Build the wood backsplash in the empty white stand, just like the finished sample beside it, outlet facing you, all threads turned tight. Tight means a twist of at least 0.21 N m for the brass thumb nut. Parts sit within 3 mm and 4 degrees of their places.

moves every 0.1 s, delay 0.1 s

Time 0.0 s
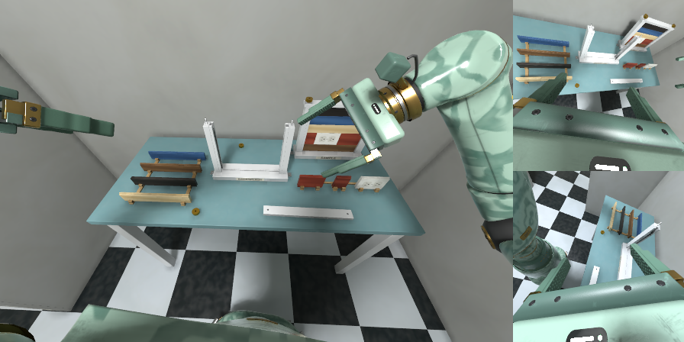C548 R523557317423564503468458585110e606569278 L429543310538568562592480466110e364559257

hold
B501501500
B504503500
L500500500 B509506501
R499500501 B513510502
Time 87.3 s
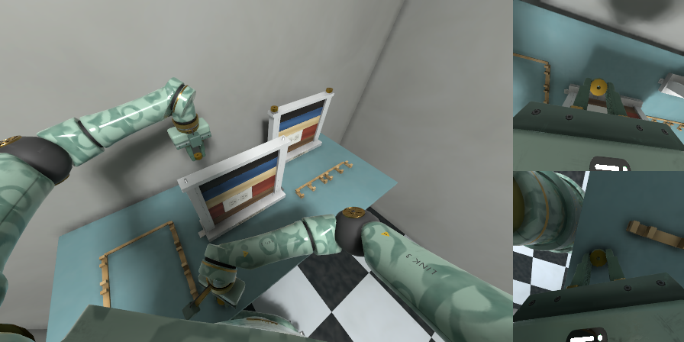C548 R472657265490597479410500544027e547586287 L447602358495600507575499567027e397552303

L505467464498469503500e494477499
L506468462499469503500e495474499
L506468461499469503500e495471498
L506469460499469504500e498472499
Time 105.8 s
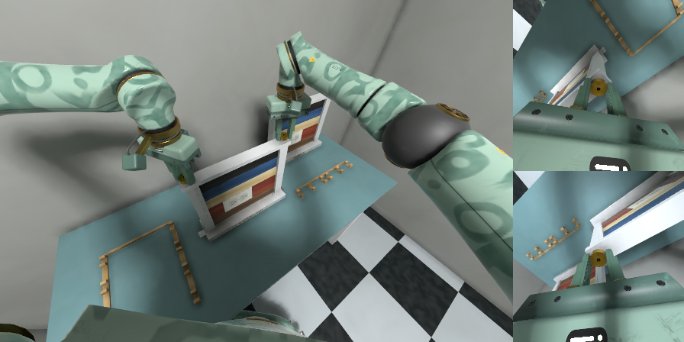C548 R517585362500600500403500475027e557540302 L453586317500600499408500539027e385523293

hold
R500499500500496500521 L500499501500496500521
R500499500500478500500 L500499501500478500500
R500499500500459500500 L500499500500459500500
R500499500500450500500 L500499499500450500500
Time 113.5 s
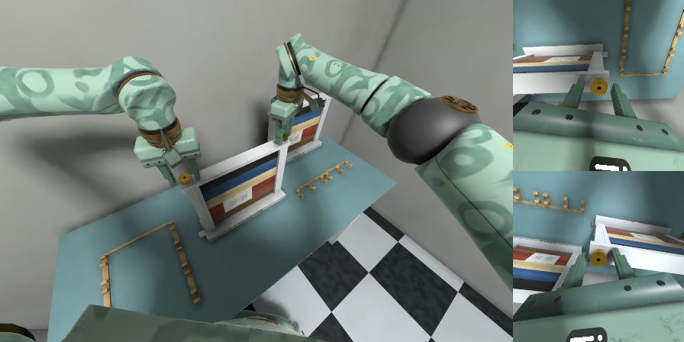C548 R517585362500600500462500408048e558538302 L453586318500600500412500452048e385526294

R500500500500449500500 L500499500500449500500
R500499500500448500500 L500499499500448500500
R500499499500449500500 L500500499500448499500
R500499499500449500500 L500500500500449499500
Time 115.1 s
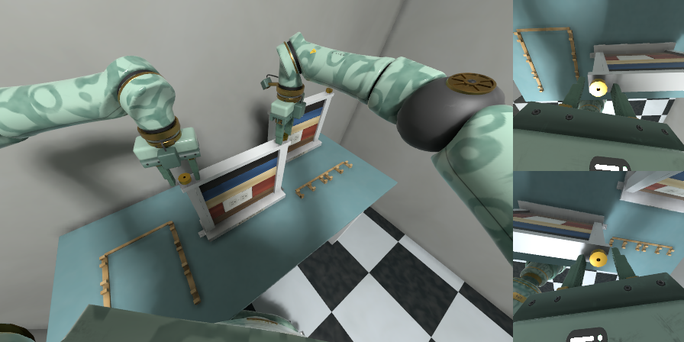C548 R517585362500600500538500593048e557531301 L453586318501600500587500549048e384538295

R500499499500449501500e502501500 L500499499500449500500
R500499499500449500500 L501499499500449500500
R500500500500449500500 L500500499500449500500
R500500500500449500500 L500500500500449500500
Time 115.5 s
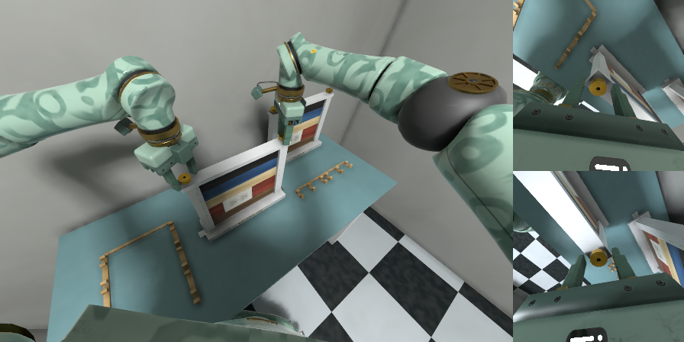C548 R517586362500600500461500592048e557530301 L453586318500600500527500596048e385542295

R500499499500449500500 L500500500500449500500
R500499499500452500492 L500500499500452500492
R501499499500468500500 L500500499500468500500
R500499500500485500492 L500499499500485500500
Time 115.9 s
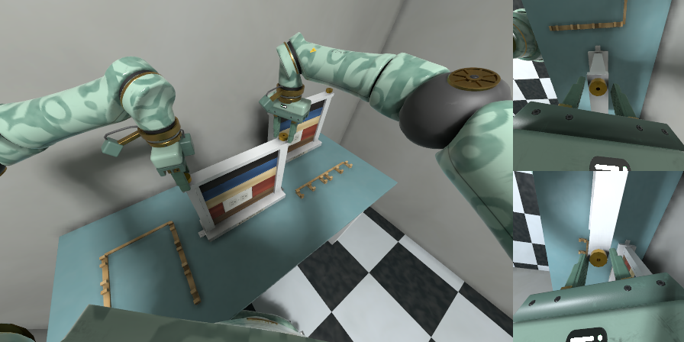C548 R517585362500600500413500549040e557529301 L453586318500600500463500593040e385546296

L500499500500495500492
R500500499500499500492 L500500499
L500500499499500500492
R500500499500500500492
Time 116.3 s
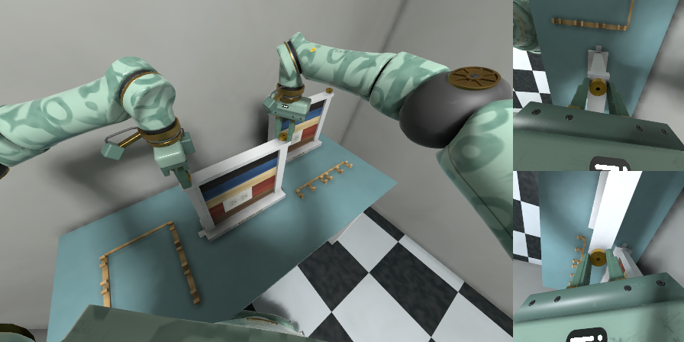C548 R517585362500600500411500545028e557529301 L453586318500600500458501591027e385546296

L500499500500500500492
hold
hold
R500500499500522500500 L500499500500523500500
R500500499500545500500 L500499500500545500500
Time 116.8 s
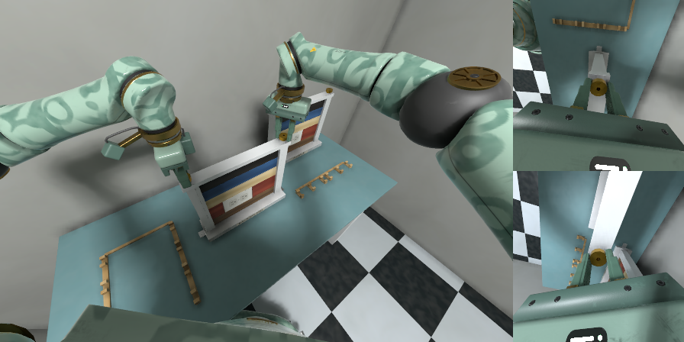C548 R517585362500600500413500549027e557529301 L453586318500600499463501593027e385545296

R500500499500552500500 L500499500501551500500
R500500499500552500500 L500499500501551500500
R500500499500551500500 L500499500500551500500
R500500499500552500500 L500499500500552500500
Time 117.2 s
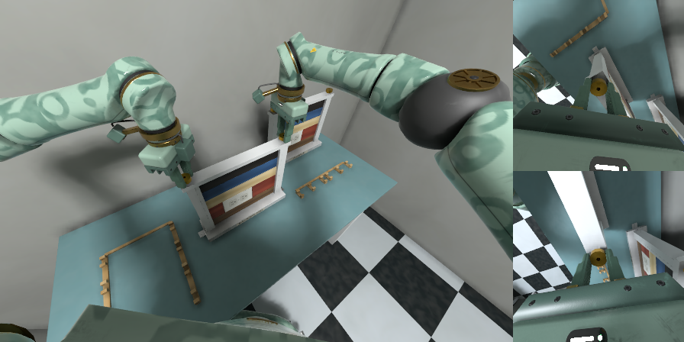C548 R517585362500600500473500596027e557530301 L453586318500600499539500592027e385541295

R500500499500552500500e502506501 L500499500500551500500
R500500500500552500500 L500499500500552500500
R500500500500552500500 L500499500500552500500
R500500500500552500500 L500499500500552500500
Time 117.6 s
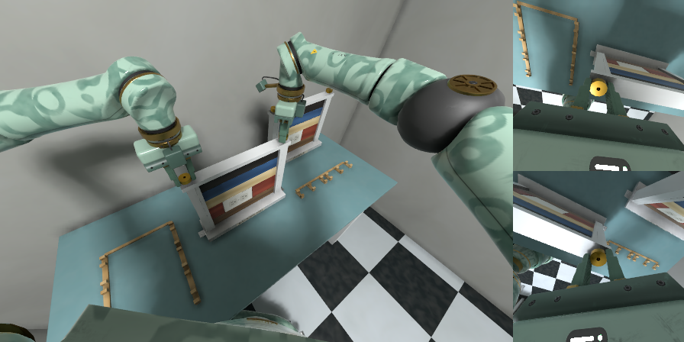C548 R517585362500600500550500587027e557532301 L453586318500600500593500537027e384537295

R500500500500552500500 L500499500500551500500
R500500500500552500500 L500499500500551500500
R500500500500551500500 L500499500500552500500
R500500500500552500500 L500499500500552500500
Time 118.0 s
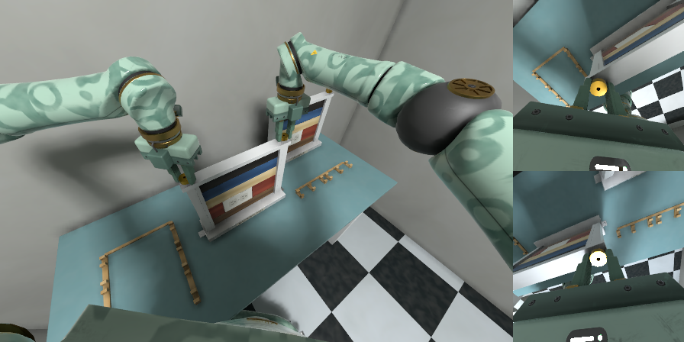C548 R517585362499600500597500525027e558533302 L453586318500600500592500460027e384534295

R500500500500552500500 L500499500500551500500
R500500500500552500500 L500499500500552500500e499490498
R500500500500551500500 L500499500500552500500
R500500500500552500500 L500499501500552500500
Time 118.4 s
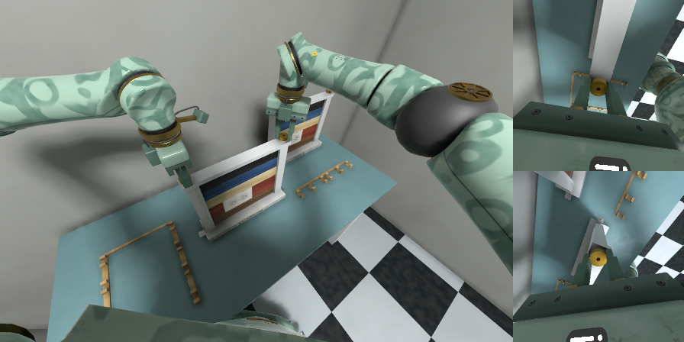C548 R517585362499600500586501449027e558534302 L453586318500600500536500407027e384530294

R501500500500552500500 L500499501500552500500
R501500500499551500500 L500499501500551500500
R501500500499552500500e498507501 L500499501500551500500
R501500500500552500500 L500499501500551500500
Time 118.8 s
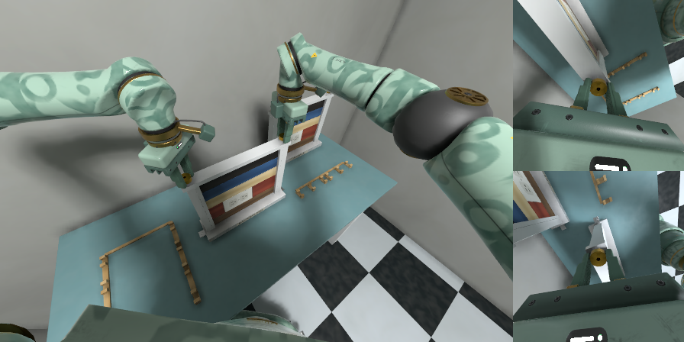C548 R517585362500600500524501403027e558536302 L453586318500600500459500409027e385528294

R501500500500552500500 L500499501500551500500
R501500500499552500500 L500499501501552500500
R501500499499552500500 L500499501501552500500
R501500499500551500500 L500499501501551500500
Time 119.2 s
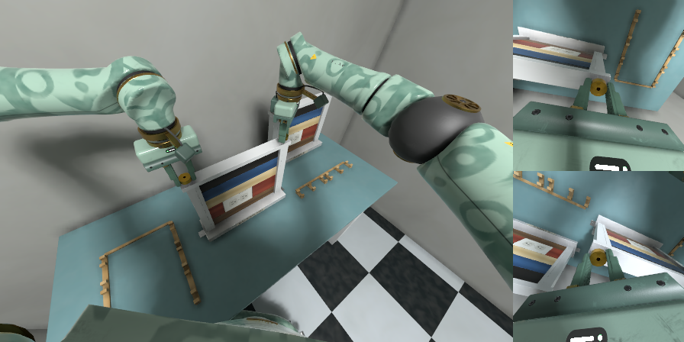C548 R517585362500600501447500415027e558538302 L453586317500600499406500466027e385525293

R501500499500552500500 L500499501501552500500
R501500499499548500500 L500499501501548500500e503491499
R501500499499530500500 L500499501501529500500
L500499501501510500500
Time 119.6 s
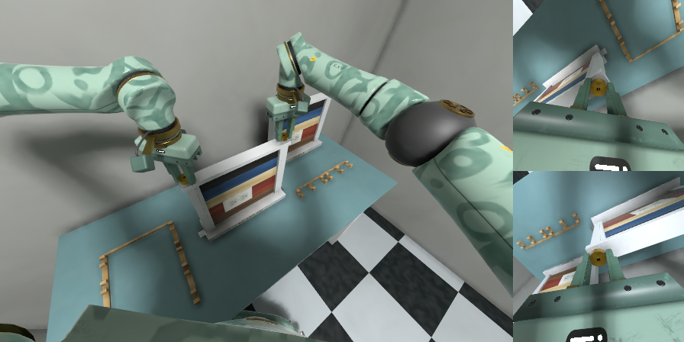C548 R517585362500600500404500472027e557540302 L453586317500600499407501536027e385522293

hold
R500500499500500500500
hold
hold
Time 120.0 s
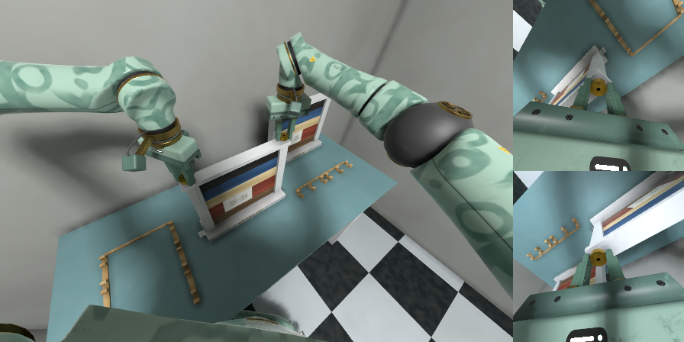C548 R517585362500600500403500476027e557540302 L453586317500600499408501540027e385522293

R501500499500478500521 L500499501501481500521
R501500499500456500500 L500499501501462500500
R500500499500448500500 L500499501501455500500
R499499500500448500500 L500499501501455500500
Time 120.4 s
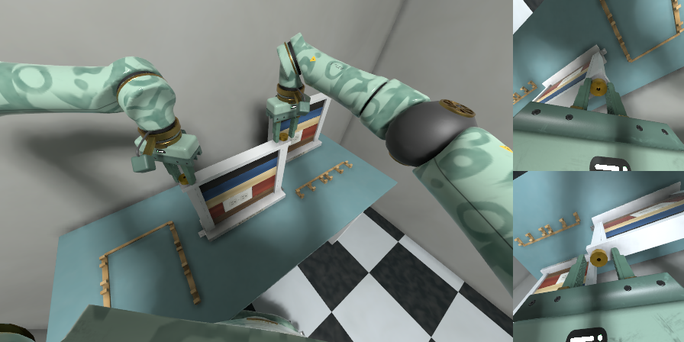C548 R517585362500600500421500438048e558538302 L453586317500600499400500506027e385524293

R500499500500449500500 L500499501500455500500
R500499499500449500500 L500500500500455500500
R500500499500448500500e499499501 L500500499501455500500
R500500499500448500500 L500499499500456500500
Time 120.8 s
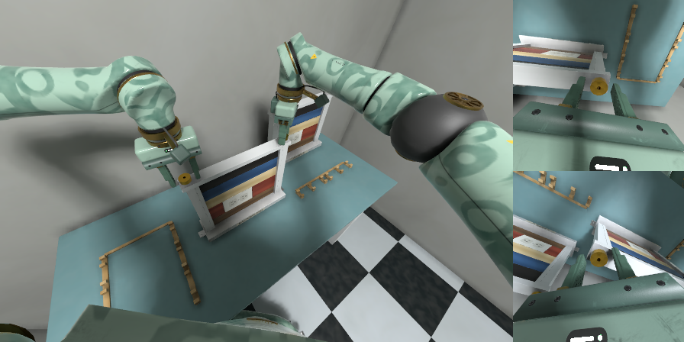C548 R517585362500600500489500401048e558536302 L453586318500600500419500441048e385526293

R500500499500449500500 L500499500500456500500
R500499500500450500500 L500500500500456500500
R500499500500449500500 L500500499500457500500
R500499499500449500500 L500500499500457500500
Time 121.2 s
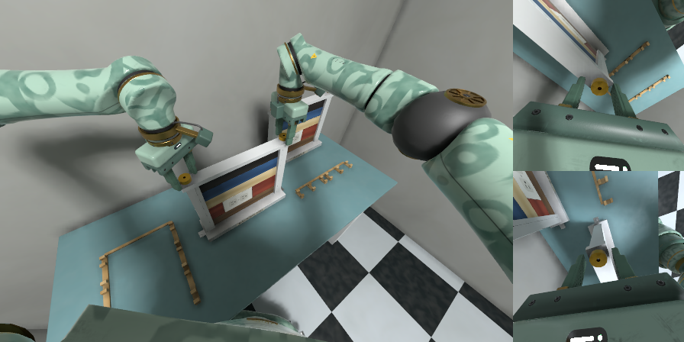C548 R517586362500600500562500422048e558535302 L453586318500600500474500404048e385529294

R500499499500449500500 L500500499500456500500
R500499500500449500500 L500499499500456500500
R500499500500448500500 L500499499500456500500
R500500499500449500500 L500500499501456500500e499504500
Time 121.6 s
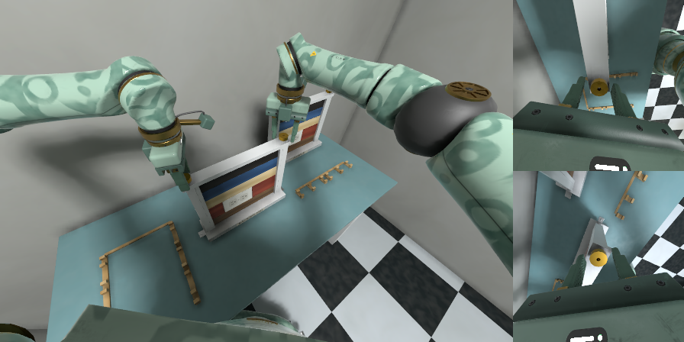C548 R517586362500600500599500489048e557533301 L453586318500600499540499408048e384531294

R500500499500449501500 L500500499500456500500
R501499500500449501500 L501499500500457500500
R500499500500449500500 L500500500500457500500
R500499500500449500500 L500500499500456500500
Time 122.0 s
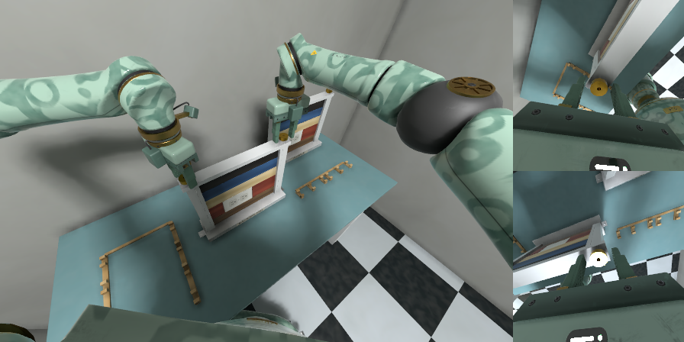C548 R517586362500600500584500555048e558532301 L453586318500600500584500446048e384533295

R500499499500449500500 L500500499500456500500
R500500499500449500500 L500499499500457500500
R500500500500449500500e501502499 L500499499500456500500
R500499499500449501500 L500500500500456500500e499504500
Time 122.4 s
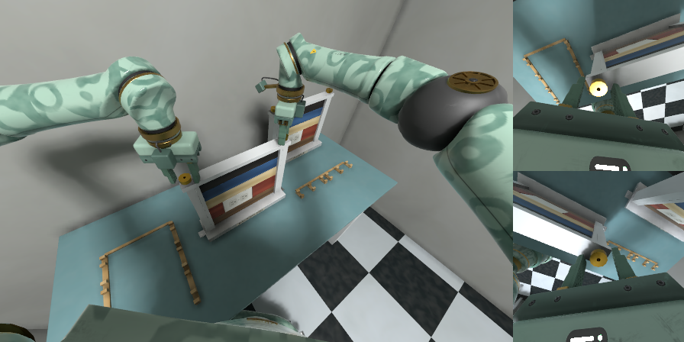C548 R517586362500600500511500599048e557531301 L453586318500600500598500518048e384537295

R500499499500449500500 L500500500500457500500
R500499500500449500500 L501499499500457500500
R500500499500449500500 L500500499500456500500
R500499500500452500492 L500500499500459500492
